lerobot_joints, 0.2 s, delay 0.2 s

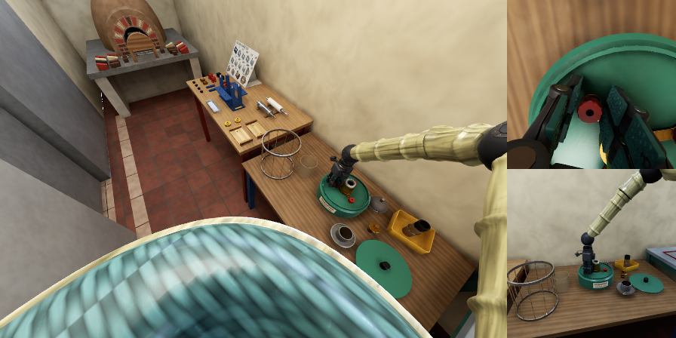R joints 103 -3 30 77 -49 -39 5, 797 56 817, -1 0 -100, 74 -67 0, 32. Torso joints 780. Base. Camera 107 49 1621, 46 40 -80, 66 -75 0
{"j1.pos": 102.6, "j2.pos": -2.8, "j3.pos": 29.8, "j4.pos": 77.2, "j5.pos": -49.4, "j6.pos": -38.8, "j7.pos": 4.6, "grip.pos": 29, "t1.pos": 780.1, "forward.pos": 0.0, "left.pos": 0.0, "turn_left.pos": 0.0}

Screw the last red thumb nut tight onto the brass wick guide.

{"j1.pos": 99.5, "j2.pos": 2.0, "j3.pos": 37.6, "j4.pos": 78.1, "j5.pos": -62.0, "j6.pos": -43.5, "j7.pos": -41.1, "grip.pos": 29, "t1.pos": 781.0, "forward.pos": 0.0, "left.pos": 0.0, "turn_left.pos": 0.0}
